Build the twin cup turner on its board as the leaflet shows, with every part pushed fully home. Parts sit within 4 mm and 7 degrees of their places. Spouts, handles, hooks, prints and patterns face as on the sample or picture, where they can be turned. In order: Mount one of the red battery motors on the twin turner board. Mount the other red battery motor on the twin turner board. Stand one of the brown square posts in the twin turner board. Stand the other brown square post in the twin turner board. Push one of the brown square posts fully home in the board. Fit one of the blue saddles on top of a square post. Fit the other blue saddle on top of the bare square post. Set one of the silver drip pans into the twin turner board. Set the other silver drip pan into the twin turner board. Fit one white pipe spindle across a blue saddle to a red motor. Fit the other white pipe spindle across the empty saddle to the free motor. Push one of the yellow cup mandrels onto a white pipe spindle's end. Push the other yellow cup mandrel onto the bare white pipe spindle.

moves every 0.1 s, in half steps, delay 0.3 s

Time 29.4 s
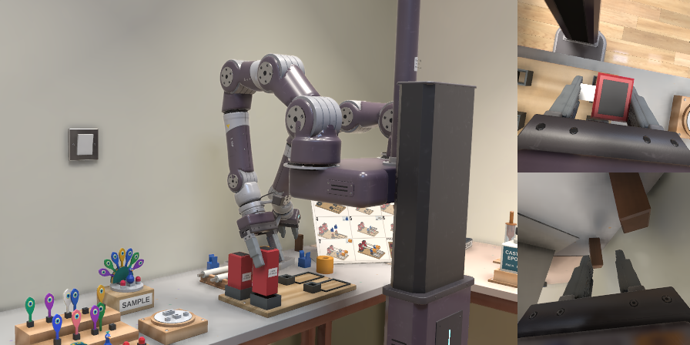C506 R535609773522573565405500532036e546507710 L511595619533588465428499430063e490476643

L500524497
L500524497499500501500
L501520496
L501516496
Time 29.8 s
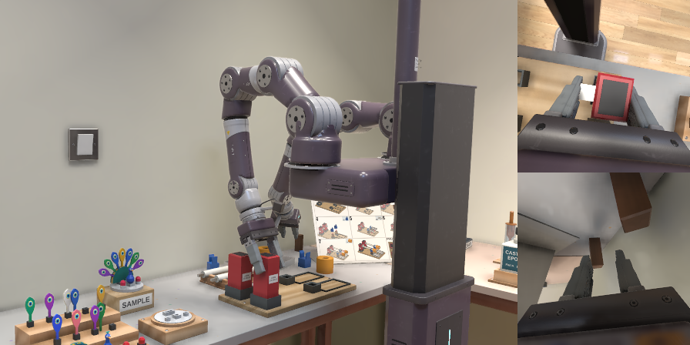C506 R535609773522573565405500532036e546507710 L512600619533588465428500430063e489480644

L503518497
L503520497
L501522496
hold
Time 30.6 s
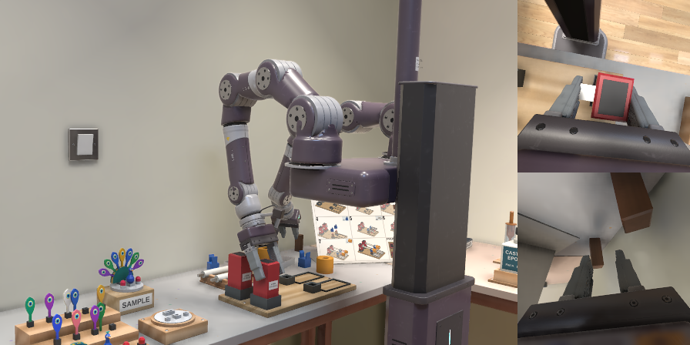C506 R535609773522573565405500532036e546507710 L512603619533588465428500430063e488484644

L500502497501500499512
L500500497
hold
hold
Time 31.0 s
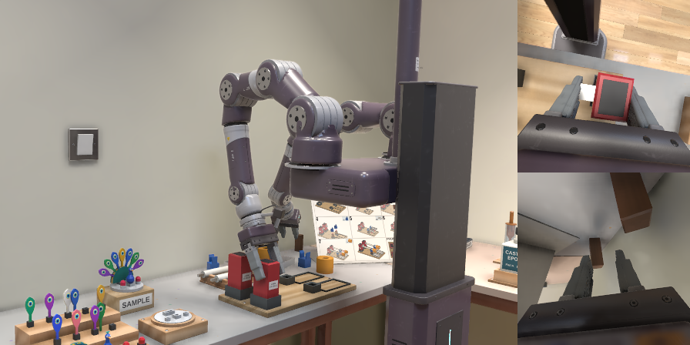C506 R535609773522573565405500532036e546507710 L512603619533588465428499430063e489484644

L503494500
L499480501
L493460507
L487436513
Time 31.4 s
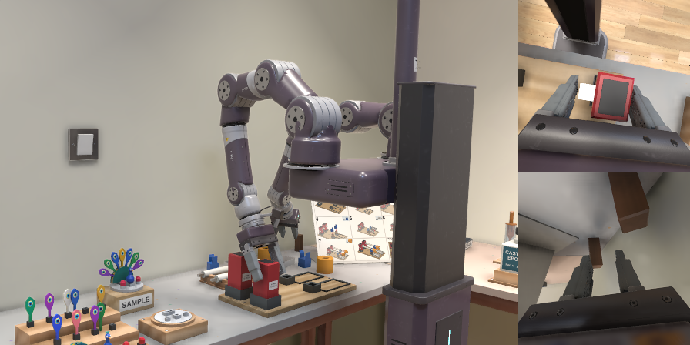C506 R535609773522573565405500532036e545506710 L512603619534588466428500430075e488484644

L486420514
L486420514
L487434513499500499478
L493472507
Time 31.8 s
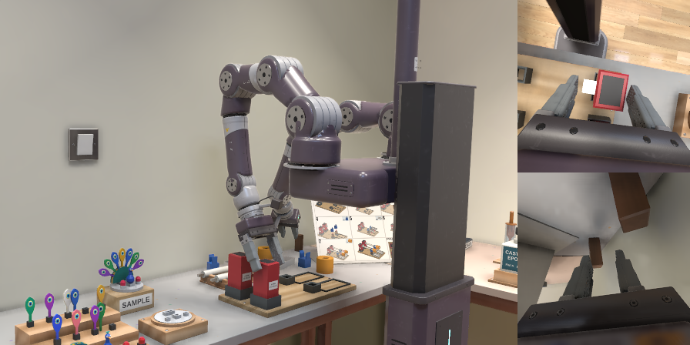C506 R535609773522573565405500532036e545506710 L509593621533588466428500430075e490471641

L499512501
L500520500
hold
hold
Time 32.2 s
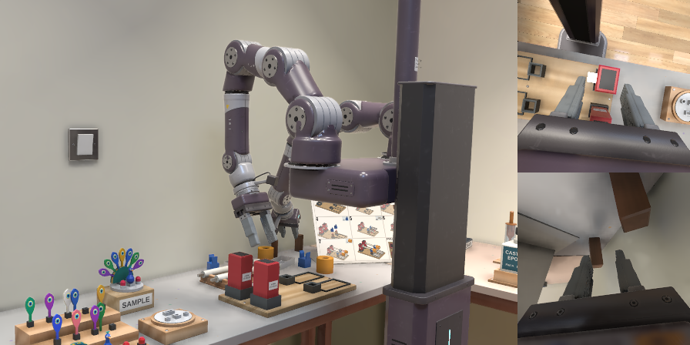C506 R535609773522573565405500532036e545506710 L507583623534588466428500430053e492463638

hold
hold
L501500499
hold
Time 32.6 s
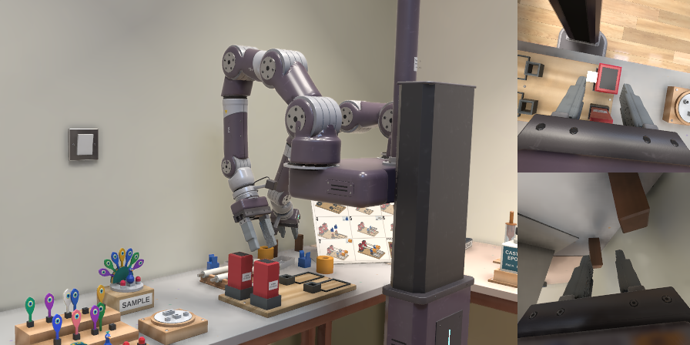C506 R535609773522573565405500532036e545506710 L507585624534587465428500430053e491466639

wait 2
R517510506500504503506
R531522514500508503500
R535528527500506500500
R531524537
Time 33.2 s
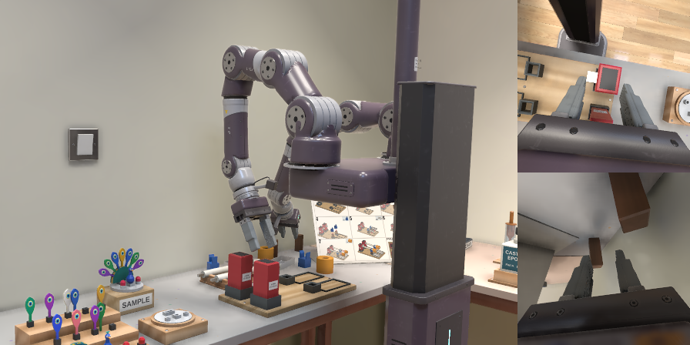C506 R535609773522573565405500532036e545506710 L507585624534587465428500430053e491466639

R524518536
R517512526
R511506511
R504500501
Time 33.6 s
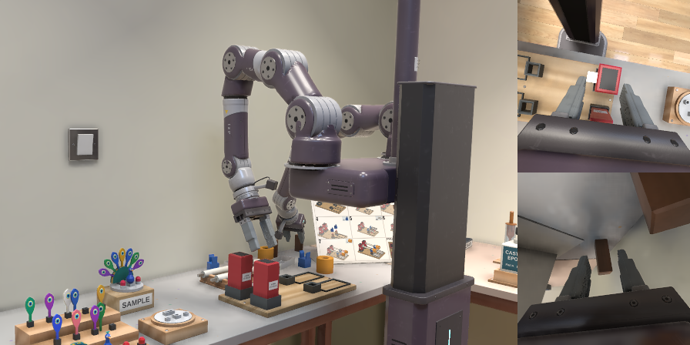C506 R542615780524573563407500536042e551514714 L507585624534587465428500430053e491466639

hold
R499496499500500500460
R501496499500500500460
R501498499500500500475
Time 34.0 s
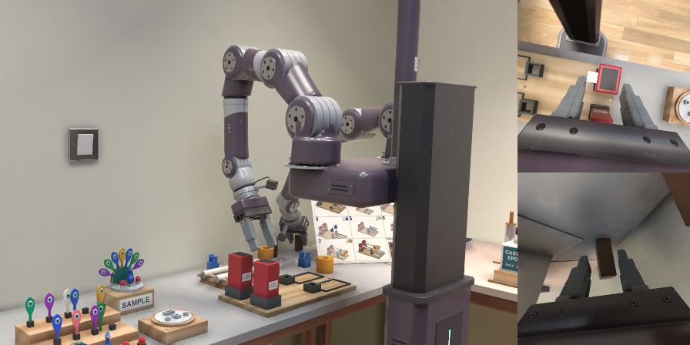C506 R544617783524573563407500536042e552516715 L507585624534587465428500430053e491466639

hold
hold
hold
hold
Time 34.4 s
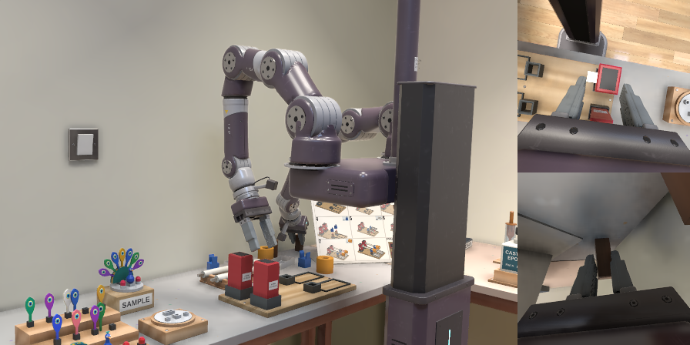C506 R544616783524573563407500536024e552516715 L507585624534587465428500430053e491466639

hold
R501498496
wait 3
R490486482
R478474460500496500500
R462462436504480496500
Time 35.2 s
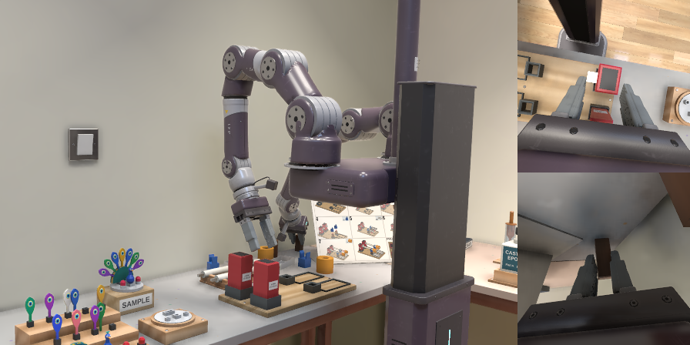C506 R544616782524573563407500536023e552516715 L507585624534587465428500430053e491466639

R454456416509462489500
R459458403516442476500
R467468401524430471500
R473478404530426471500
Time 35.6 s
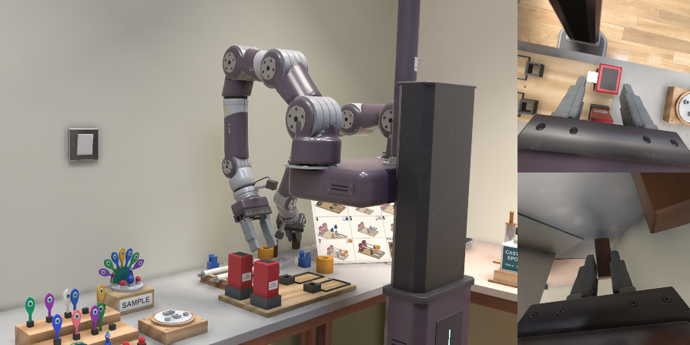C506 R539612775521572566405500530023e548509712 L507585624534587465428500430053e491466639

R478484412530430473500
R484490415527432479500
R488492416523438483500
R490494415517440486500
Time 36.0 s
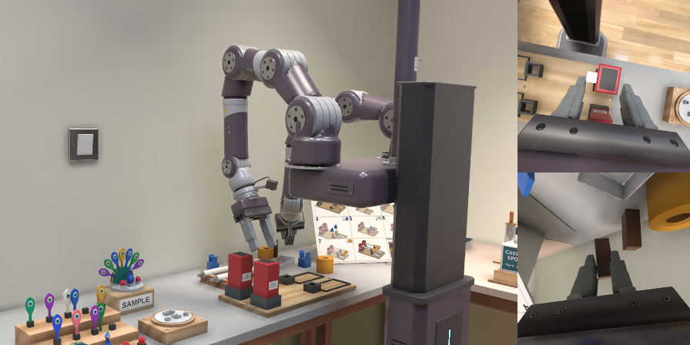C506 R531604753495557582405521479023e539504699 L507585623534587465428500430053e491466639

R490494415511442489500
R490496412506440492500
R490496409500436492500
R492498409493430490500
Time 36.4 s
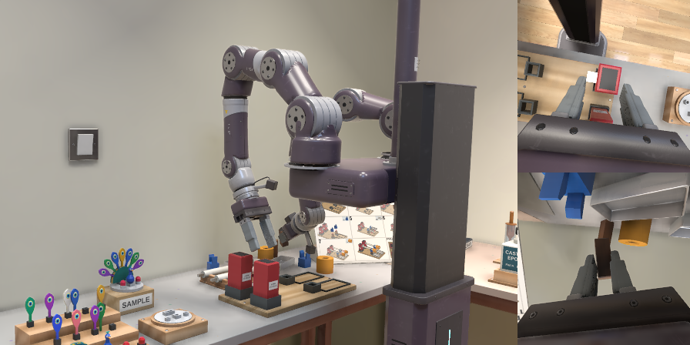C506 R529603738468548582423537448023e538507696 L507585623534587465428500430053e491466639

R492498407487426490500
R495498404483426489500
R497498402482428487500
R498498401479428484500
